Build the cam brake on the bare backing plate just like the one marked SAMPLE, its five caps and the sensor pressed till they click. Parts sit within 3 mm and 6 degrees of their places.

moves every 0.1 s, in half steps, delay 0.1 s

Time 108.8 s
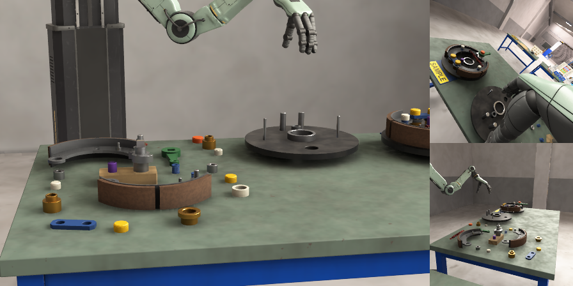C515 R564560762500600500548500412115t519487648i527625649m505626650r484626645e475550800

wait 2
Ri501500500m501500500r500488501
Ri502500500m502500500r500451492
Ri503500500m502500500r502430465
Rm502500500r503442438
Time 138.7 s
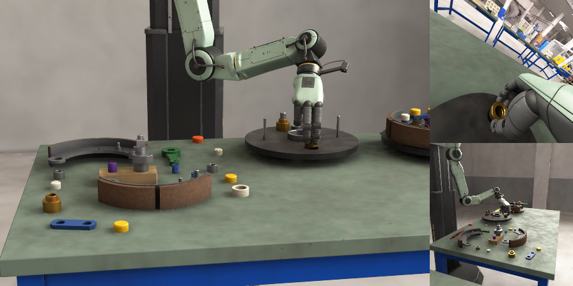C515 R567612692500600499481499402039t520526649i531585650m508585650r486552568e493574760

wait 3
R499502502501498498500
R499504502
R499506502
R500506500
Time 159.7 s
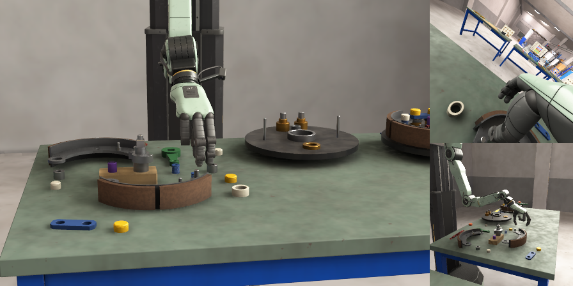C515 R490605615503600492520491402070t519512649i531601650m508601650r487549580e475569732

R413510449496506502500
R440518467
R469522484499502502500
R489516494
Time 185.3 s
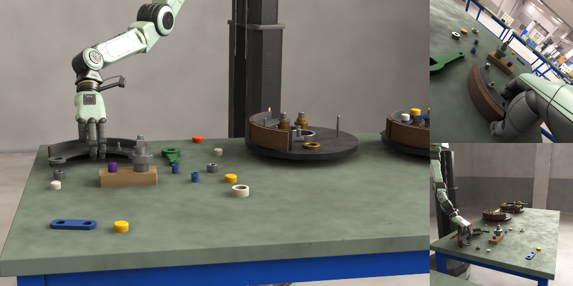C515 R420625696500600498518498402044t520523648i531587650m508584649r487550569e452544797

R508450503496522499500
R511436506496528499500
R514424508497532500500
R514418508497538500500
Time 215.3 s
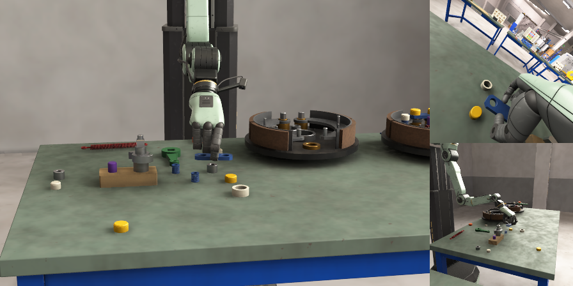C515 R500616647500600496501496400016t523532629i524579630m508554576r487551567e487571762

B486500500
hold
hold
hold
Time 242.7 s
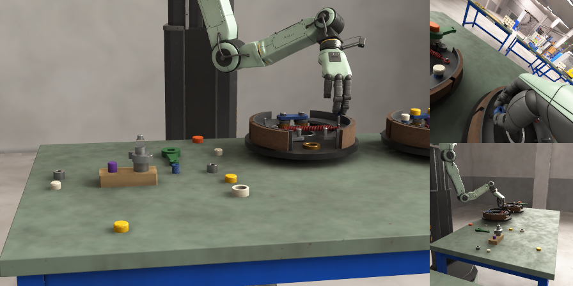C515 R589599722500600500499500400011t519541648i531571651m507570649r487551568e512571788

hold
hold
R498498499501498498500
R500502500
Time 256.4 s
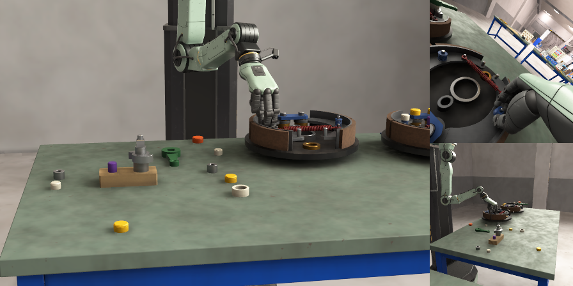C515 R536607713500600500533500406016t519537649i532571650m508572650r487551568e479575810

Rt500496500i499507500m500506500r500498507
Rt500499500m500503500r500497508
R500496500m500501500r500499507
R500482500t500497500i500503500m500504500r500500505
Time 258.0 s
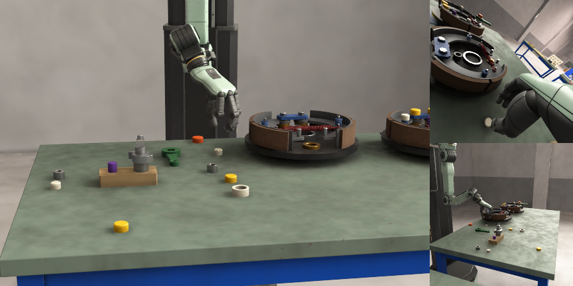C515 R504611709501600500574500432036t519529649i531583650m509584650r487549580e486576809

R497536500499500502500
R500518500
hold
hold
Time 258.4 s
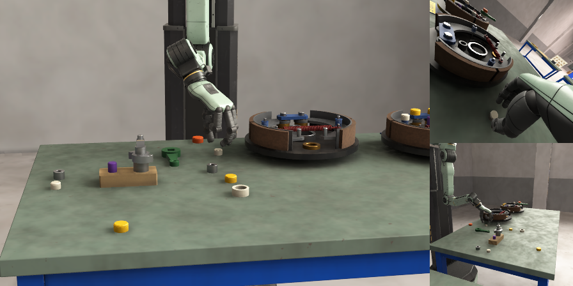C515 R503619709500600500575500434036t519529649i531583650m509584650r487549580e486576810

hold
R499510502
R497520500
R497524500500502500500
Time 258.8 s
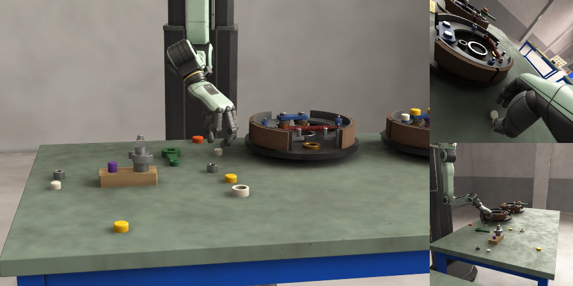C515 R503620709500600500575500434036t519529649i531583650m509584650r487549580e486576810

R500522500
R500518500
R500512500
R500506500
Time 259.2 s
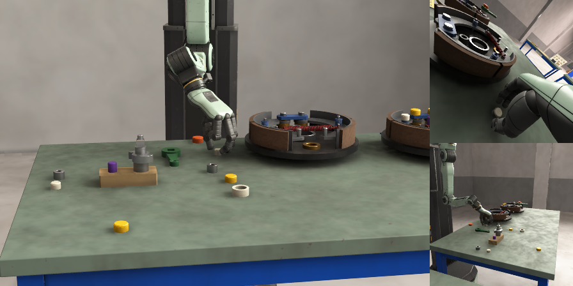C515 R503625709500600500574500433036t519529649i531583650m509584650r487549580e486575811

R500502500
hold
hold
Rt500505500i500495500m500496500
Rt500506500i500494500m500495500
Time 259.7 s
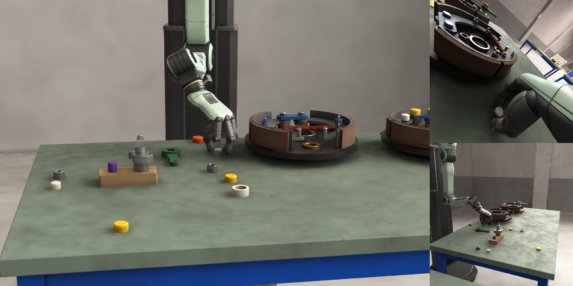C515 R503626709500600500574500433036t519529649i531583650m509584650r487549580e486575811

Rt500506500i500493500m500495500
Rt500505500i500493500m500495500
Rt500504500i500493500m500495500
Rt500505500i500493500m500495500
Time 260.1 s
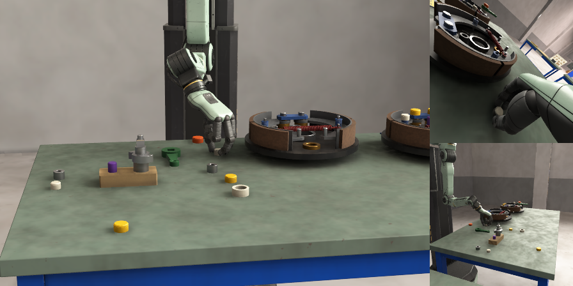C515 R503626709500600500574500433021t519536649i531574651m508577650r487549580e486575811

Rt500500499i500499499m500495500
Rt500500499m500495500
Rm500494500
Rt501513497i499492498m499497498r500500499
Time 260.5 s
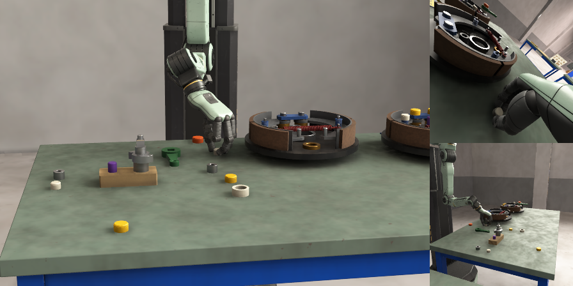C515 R503626709500600500574500433018t519535649i531573650m509572650r487549580e486575811

Rt502522494i498488497m499494496r500500496
hold
R500498500t503521493i498488496m500492496r500500496
R500494500t503521494r500500497
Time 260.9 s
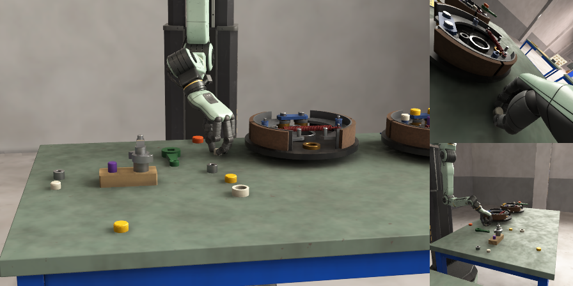C515 R503626709500600500574500433014t519538648i531571650m508571649r487549576e486575811

R500484500t503520494r500500497
R500470500r500501497
R500448500
R502420501i497487496r500501497
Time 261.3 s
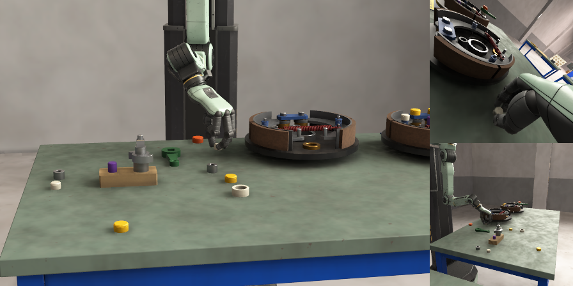C515 R503621709500600500574500433014t519539648i532571650m508571649r487549572e486575811

R520404503t503522493m499491496r500501497
R548404506t504524492i496485495m499490496r500501497
R574426511t504527490i496484494m499489495r500501498
R595460514t505528490i496483494m500488495
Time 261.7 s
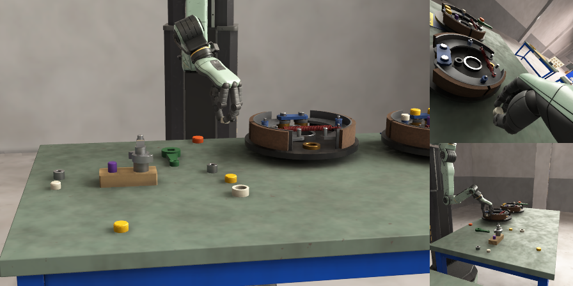C515 R510601710499600499574500433014t518539648i531571651m508571649r487551568e485576807

R603482516501498498500r500501499
R606490516
R608494517
R608496517
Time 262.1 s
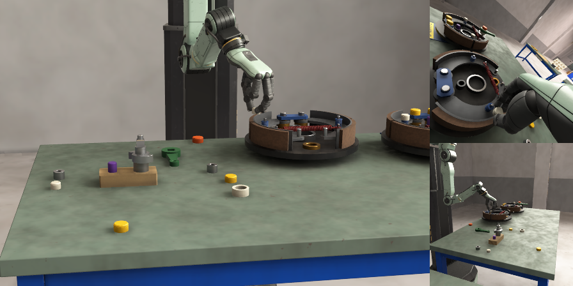C515 R533597713499600500575501434014t519538649i531571651m508571649r486552567e484576804

R609494518500498497500
R615494517
R619494518
R621494519
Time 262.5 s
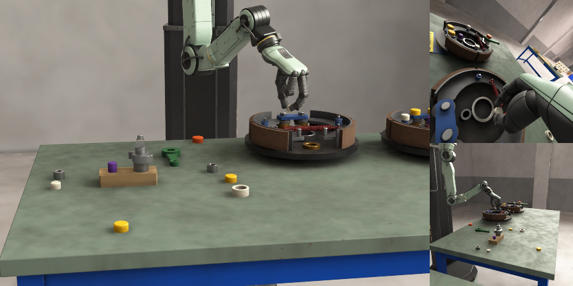C515 R557595717499600500575501434014t519538649i531571651m508571649r486552567e487576798

R621496519501498498500
R611500517
R595504514
R566514510i497482493m499489495
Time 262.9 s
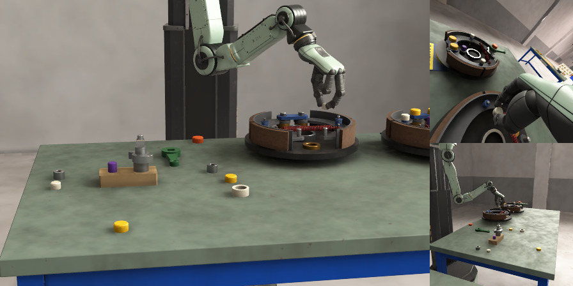C515 R583595721499600500576501434014t519538649i531571651m508571649r486552567e498574789

R532524504
R509520502
R502508501
hold
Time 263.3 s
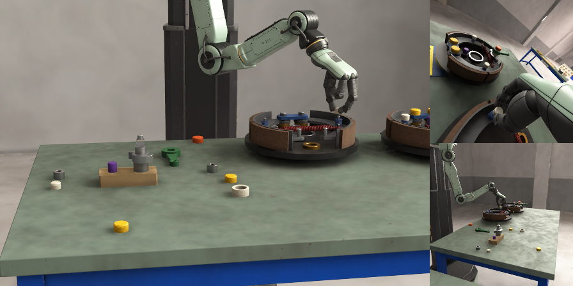C515 R589598722499600500576501435013t519539648i533570651m508571649r486552567e502574787

hold
hold
R498502499498500499500
R498504499
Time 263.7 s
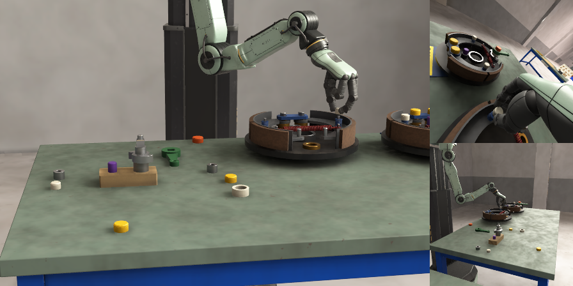C515 R590599722500600500576500435013t519539648i533570651m508571649r486552567e502574787

R498506499
R500508500
R500510500t506528490i495482492
R500510500
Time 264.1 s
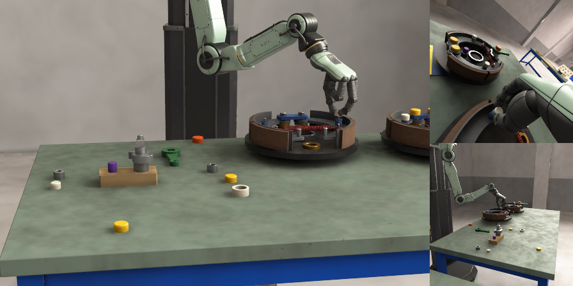C515 R589600721500600500576500435013t519539648i533570651m508571649r486552567e501574788

R500510500
R498514499
R500512500
R500514500
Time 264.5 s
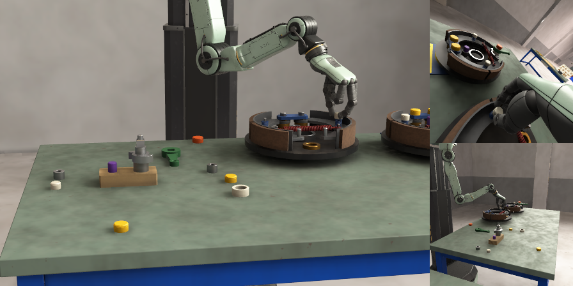C515 R589602721500600500576500435013t519538649i532570650m508570649r486552567e500574788

R500518500
R500520500
R500520500
Rm500491496
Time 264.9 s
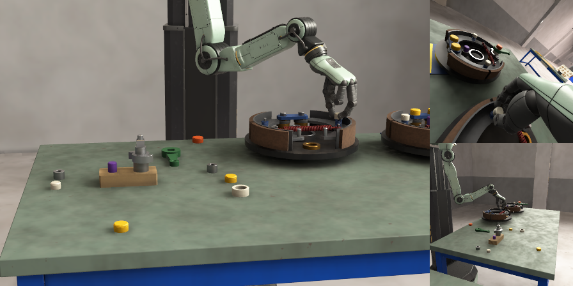C515 R589603721501600499576499435013t519538649i532570650m508570649r486552567e500574789

Rt504530489i497486495m499490495
hold
Rt503527491i497487496m499490496
Rt502512497i498494498m500496499
Rt500499500i499500500m501500500
R498514499m501501500
R498510499t501499500i500501500m501501500
R500492500m500501500
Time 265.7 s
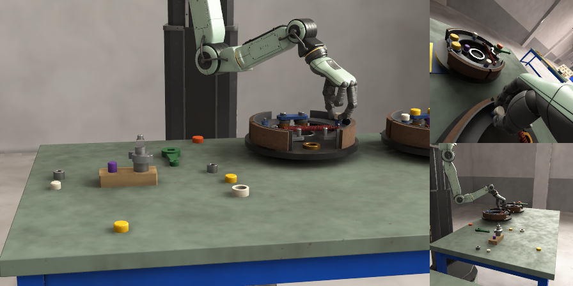C515 R589604721500600499576499435016t519536649i532571650m508571649r486552567e500574789

R497476500t500499500i500502500m500502500
R500474500t500496499i500507499m500506500r500499502
R500488500t500494499i500510499m500509500r500498506
Rt500497500i499508500m500507501r500497508
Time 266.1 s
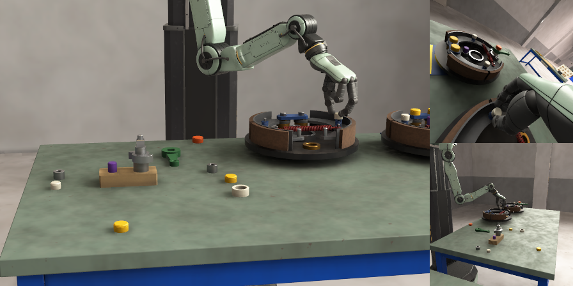C515 R589600721500600500576500435021t519534649i532574650m508574649r487552568e501574788

Ri499503501r500498508
R500498500t501499501i499501501m500502501r500499506
R494484498t501498500i500502500m500503500
R488466493500502500500r500500502
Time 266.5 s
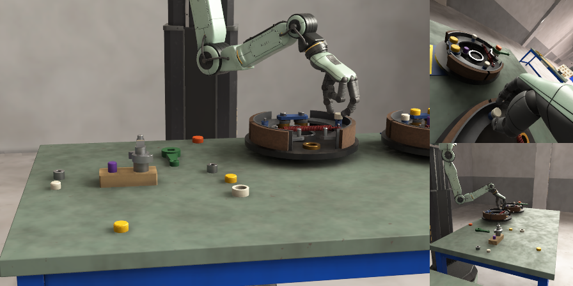C515 R589600721500600500576500435032t519530649i531582650m508581650r487548577e501574788

R461464478500506500500t500499500
R428474463500512500500
R401486452500516500500
R390494446500518500500
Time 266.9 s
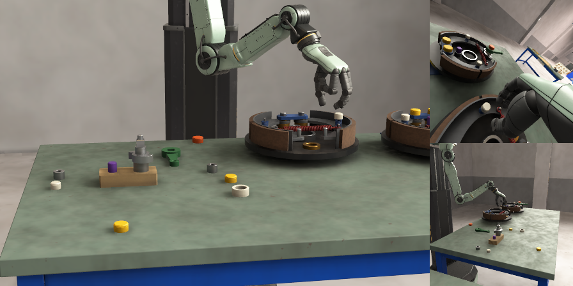C515 R580593717500600499572499431036t520528649i531584650m508584649r487548579e499574788

R387500444502520501500
R388502442502520501500
R388502442499518502500
R388504442499518502500
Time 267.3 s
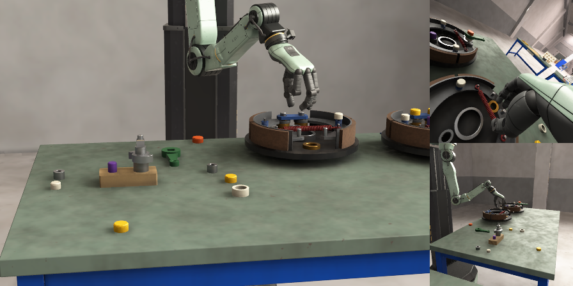C515 R555592705501600500562499421036t520528649i531584650m508584649r487548579e492575790

R385502443500520503500
R385500443500520503500
R388502442499520502500
R386502441498520503500
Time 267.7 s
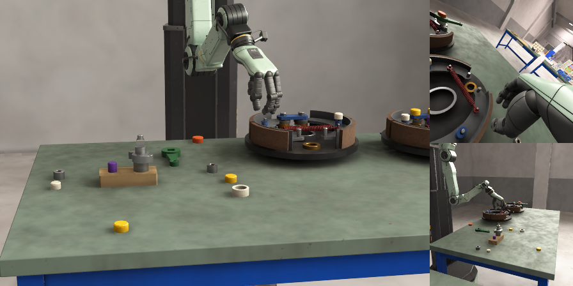C515 R530593693502600500550500413036t520529649i531584650m508584649r487548579e488575789

R386502441499520504500
R386502441500520503500
R386500441500518503500
R388500442500518503500
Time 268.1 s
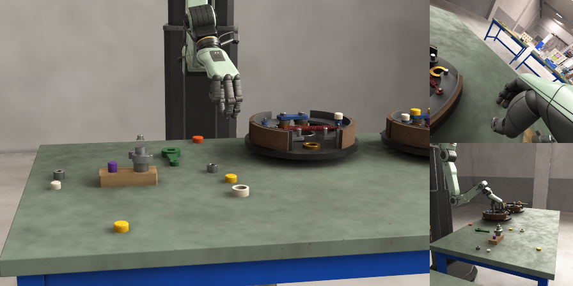C515 R505593680501600500536500407036t520529649i531584650m508584649r487548579e486574783

R388500442499520502500
R386500441499520502500
R385502443499520502500
R386502441499520502500
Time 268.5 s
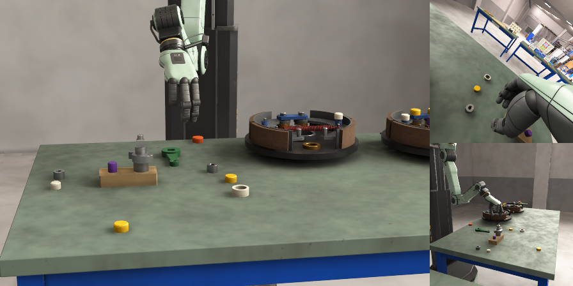C515 R480593668501600500523500403036t520529649i531584650m508584649r487548579e480572773

R386500441499520502500
R386498441500520503500
R386500441499520504500
R388500442498518503500
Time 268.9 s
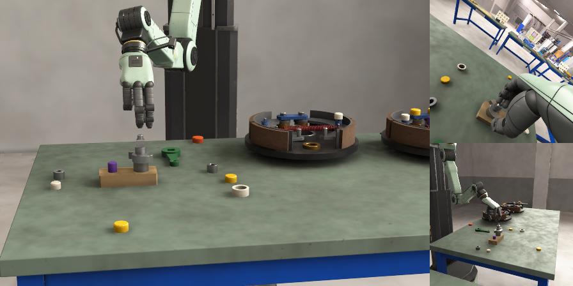C515 R454593656501600501508501400036t520529649i531584650m508584649r487548579e472567761

R388500442499518502500
R386500441499520502500
R389502441499520502500
R392506443498520503500
